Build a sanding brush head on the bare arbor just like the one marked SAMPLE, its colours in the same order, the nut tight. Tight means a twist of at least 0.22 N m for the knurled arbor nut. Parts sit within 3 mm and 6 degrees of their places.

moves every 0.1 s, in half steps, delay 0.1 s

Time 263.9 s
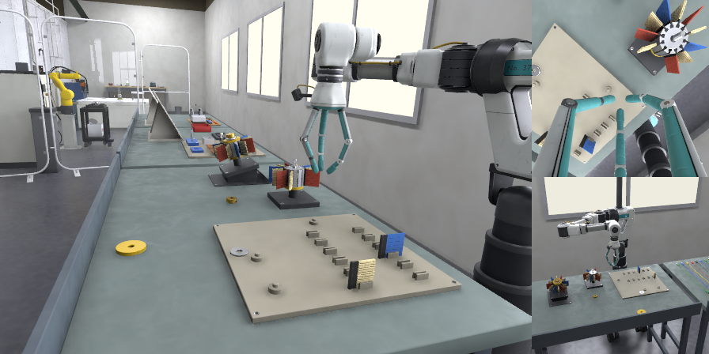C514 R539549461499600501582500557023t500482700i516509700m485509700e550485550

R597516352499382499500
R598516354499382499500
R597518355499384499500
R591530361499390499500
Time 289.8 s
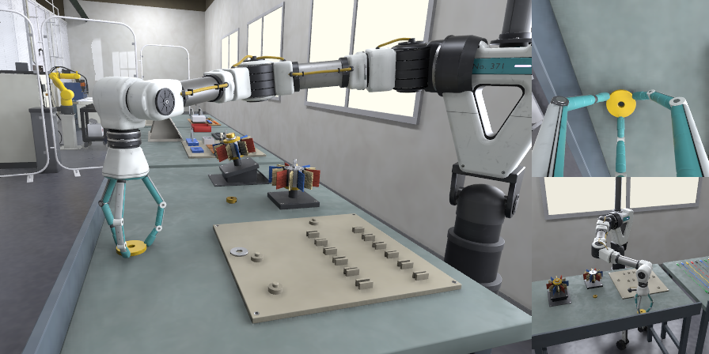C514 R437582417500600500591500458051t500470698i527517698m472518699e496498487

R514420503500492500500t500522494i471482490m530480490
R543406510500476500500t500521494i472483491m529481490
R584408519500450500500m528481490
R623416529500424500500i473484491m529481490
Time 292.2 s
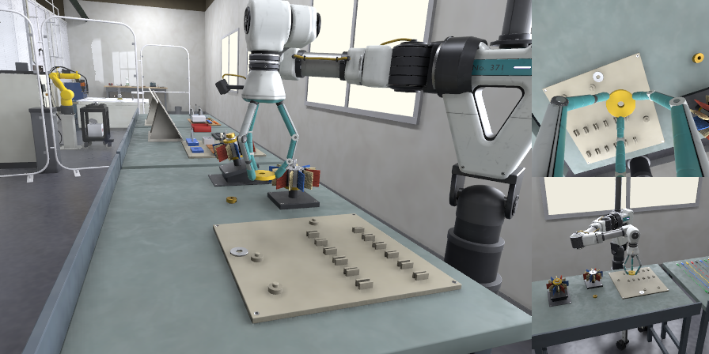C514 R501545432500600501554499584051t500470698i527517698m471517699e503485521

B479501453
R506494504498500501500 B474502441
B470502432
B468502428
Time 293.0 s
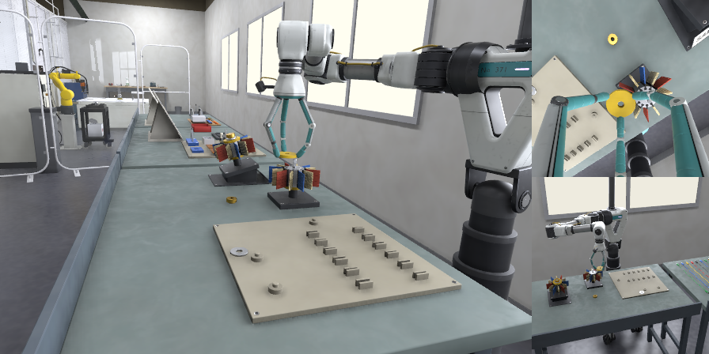C514 R518545492500600500579500561051t500470698i527517698m471517699e548485573

B488501473
hold
hold
hold
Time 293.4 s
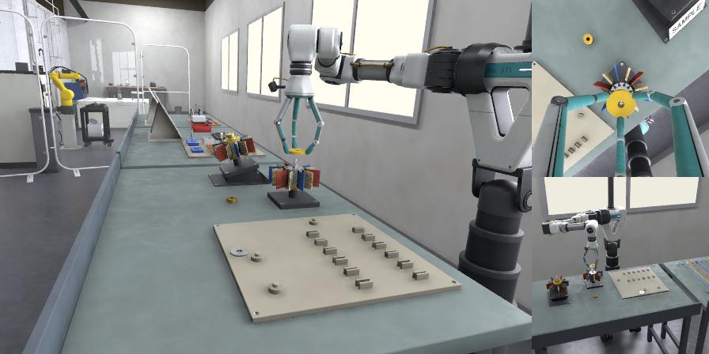C514 R524545502500600500583500556051t500470698i527517698m471517699e562485584

hold
Rm531480488
hold
hold
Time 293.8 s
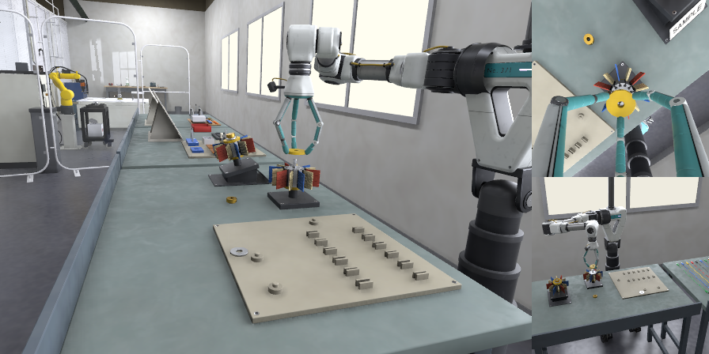C514 R523545502500600500583500556051t500470698i527517698m471517699e562485584

hold
R503508503
R502520507
R503528508
R503530506
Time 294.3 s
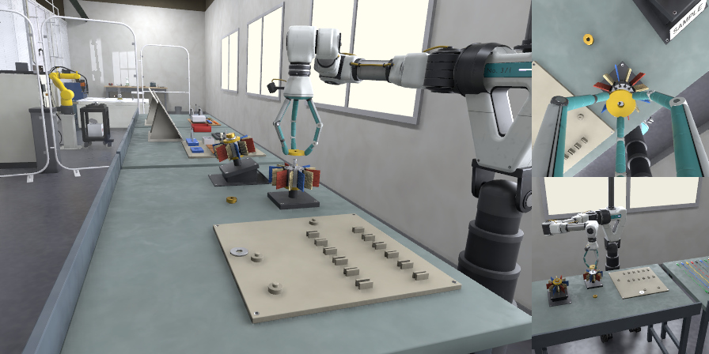C514 R523546502500600500583500556051t500470698i527517698m471517699e562485584

R503528503
R501526501
R503524500
R503524500
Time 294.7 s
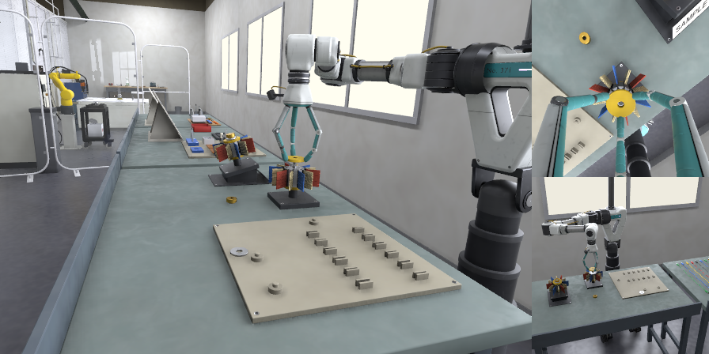C514 R523551503500600500583500556051t500470698i527517698m471517699e563487585

R504524498
R504522498
hold
hold
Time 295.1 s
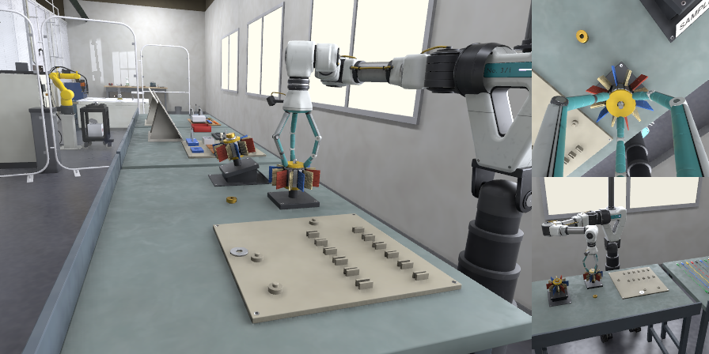C514 R523555503500600500583500556051t500470698i527517698m471517699e564488585

hold
Ri470482489m532479488
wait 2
R501498499
Rt499520495i475486492m526483491
Rt499511499i480488496m521486495
Rt499483506i506503505m495501505
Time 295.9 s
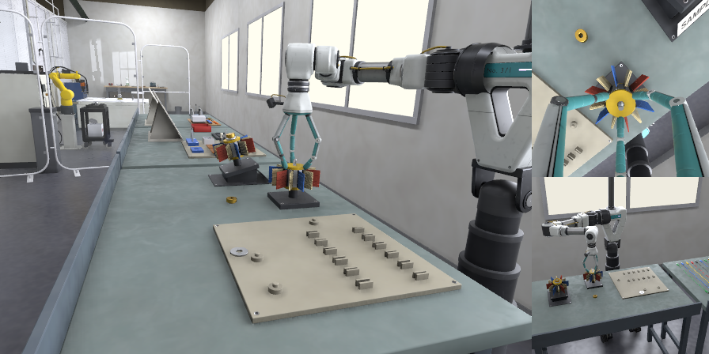C514 R523556503500600500583500556051t500469698i528516698m471517699e564488585

Rt500456505i539522505m463521505
Rt500446501i549528501m451529501
Rt500461496i539523496
R504498498t500477496i522513495m478513495
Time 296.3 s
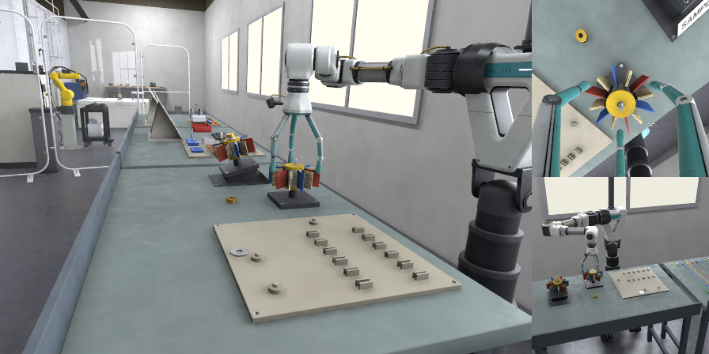C514 R523556503500600500583500556148t500419703i569540703m430540703e564488585

hold
Rt500495499i505503499
R503492500t500502500i498499500m502499500
R501468499t500509500i492495500m507496500
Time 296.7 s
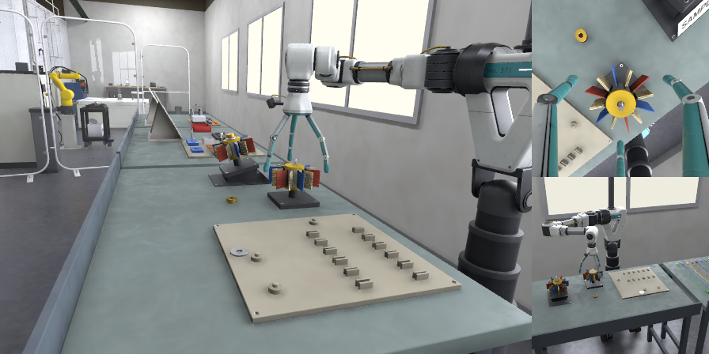C514 R523556503500600500583500556175t500404700i584548700m417548700e564488585

R498442490500502500500t500511500i490494500m510494500
R488432455500510500500t500510499i491495499m509495499
R474436414500520500500t500510499i491495499m509495499
R459454375500528500500t500511500i490494500m509495500e411480399
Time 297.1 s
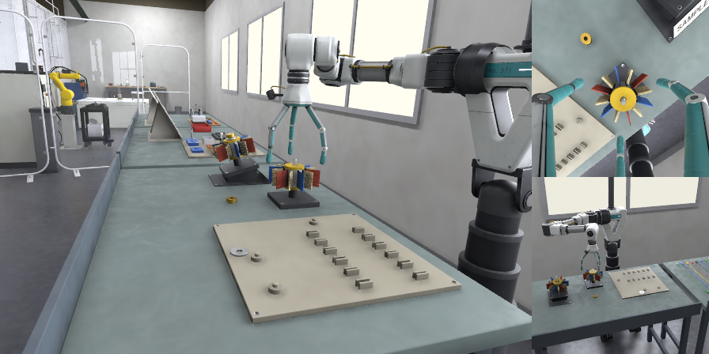C514 R522549500500600500584500554152t500417700i571541699m429541700e562487584

R451474351501534501500t500513500i489494500m510494500
R448486340501538501500t500513500i489494500m511494500
R449494336501540501500t500512500i489494500m510494500
R449496336499540501500t500512500i489494500m511494500
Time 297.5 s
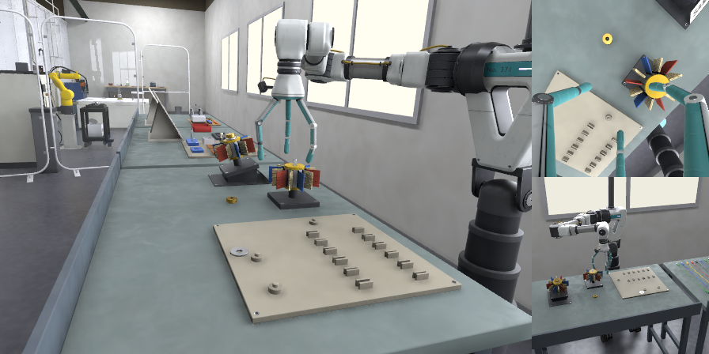C514 R514545479501600500592499538120t500434699i557533699m442534699e548484566

R449498336499538501500t500512500i489493500m511494500
R448498337499538501500t500512500i489494500m510494500e446494344
R446498336500538503500t500512500i489494500m510494500e458492344
R446496336500540503500t500512493i489494493m510494497e467488337
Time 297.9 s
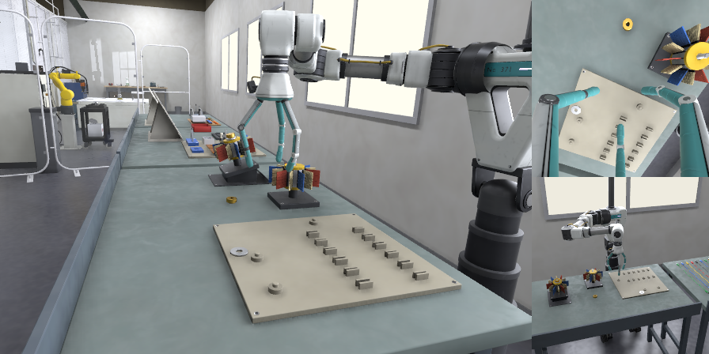C514 R506545454501600500598499519088t500450699i543525699m455526699e536484542

R448496334500540503500t500512483i490494483m510494488
R448496334499540504500t500512472i490494472m510494478
R451504340499538504500t500511477i492495477m510494473
R458532367497532503500t500503499i497498499m504498498
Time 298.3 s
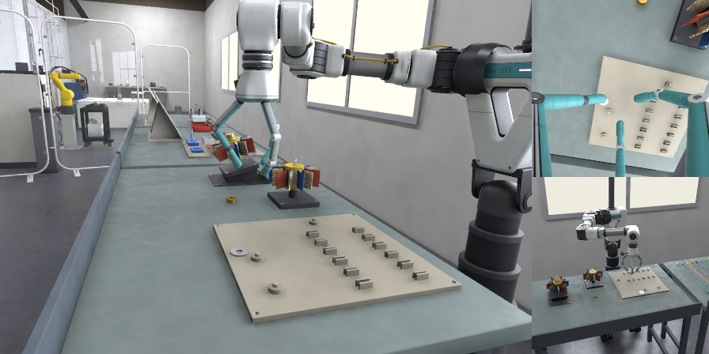C514 R497545429501600501600499498052t500468675i527516675m471517681e532482516

R469568402499524501500t500510496i489493495m513493494
R483602442t500502495i499499495m502499493e510550438
R492624473t500500493i501501493m498501489e505560469
R498634490t500497498i504503498m496502495e504566490
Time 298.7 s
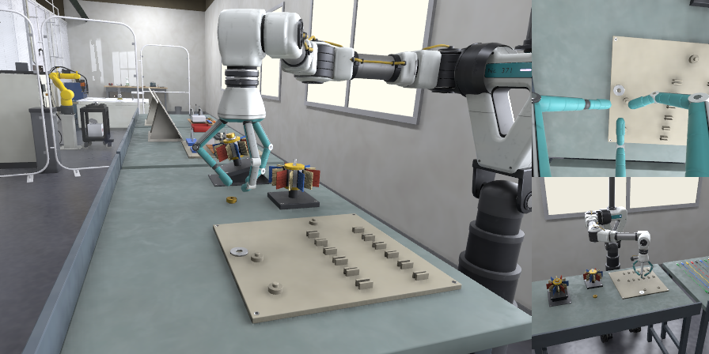C514 R492555414501600501599499485036t500475668i521512668m480512669e533486496

R501636499i501501500m499500499e504570496
R503622500t500499500i501500500m501500500
R503602500m499500500
R504566498
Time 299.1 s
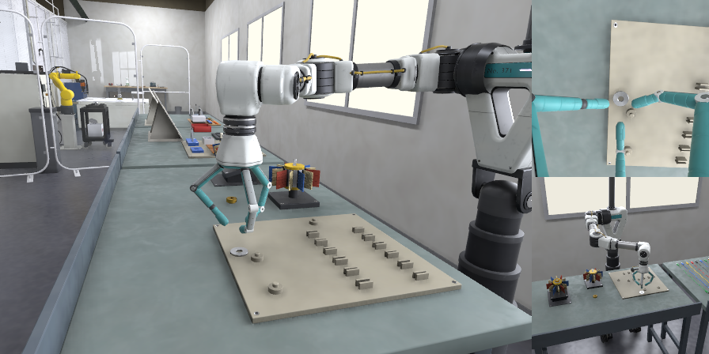C514 R491576413501600500599499485042t500472667i524514667m476514667e534496495

hold
hold
hold
R503500500
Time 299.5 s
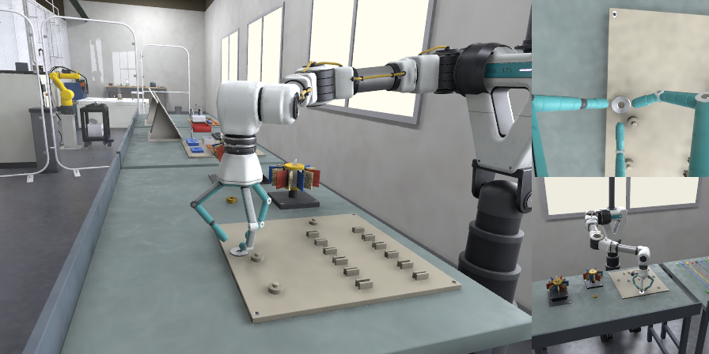C514 R492582413501600500599499485043t500472667i524514667m475514667e534500494

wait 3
R504498501
R503498503
hold
hold
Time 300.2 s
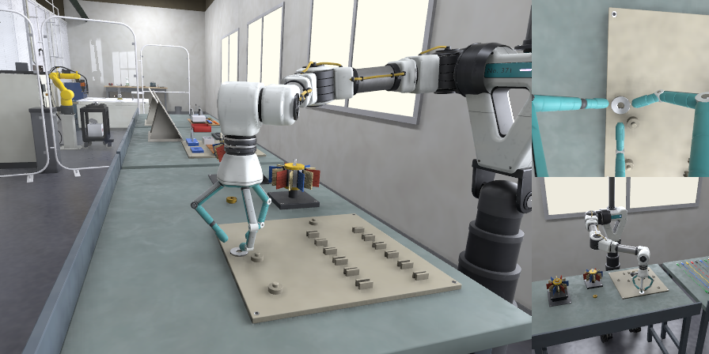C514 R492582413500600500599500485043t500472667i524514667m475514667e534500494

hold
hold
R504512498
R506524497
R506532497
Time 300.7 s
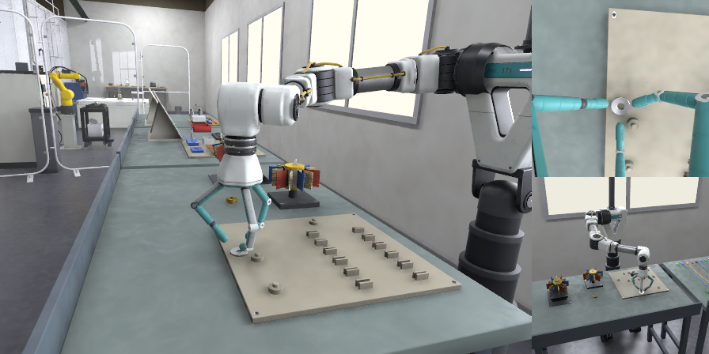C514 R492583413500600500599500485043t500472667i524514667m475514667e534500495

R503530497
hold
hold
R504502498
